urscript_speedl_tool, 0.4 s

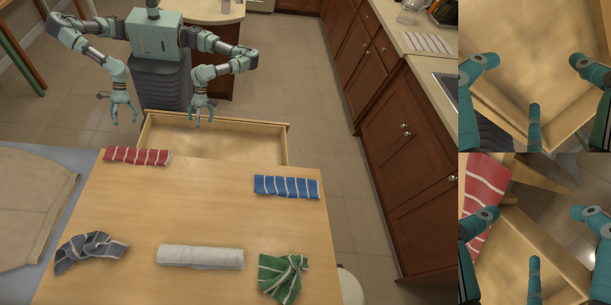R -469 939 832, -4 83 -56, 6 56 83, 96, tips 0 -56 147, 49 28 147, -49 28 147. L -85 948 860, -3 92 -40, -7 -40 -91, 96, tips 0 56 147, 48 -28 147, -48 -28 147. Base. Camera 1848, 6 82 58, 100 -7 0

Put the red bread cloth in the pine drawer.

speedl(in_tool([-0.032, -0.044, 0.079, 0.04, 0.00, 0.01]), a=5) # right
rq_move(83) # right
set_thumb([0.000, 0.000, 0.000]) # right
set_index([0.000, 0.000, 0.000]) # right
set_middle([0.000, 0.000, 0.000]) # right
speedl(in_tool([-0.175, 0.118, 0.084, -0.18, -0.02, 0.01]), a=5) # left
rq_move(83) # left
set_thumb([0.000, 0.000, 0.000]) # left
set_index([0.000, 0.000, 0.000]) # left
set_middle([0.000, 0.000, 0.000]) # left
set_base([0.000, 0.000, 0.000])
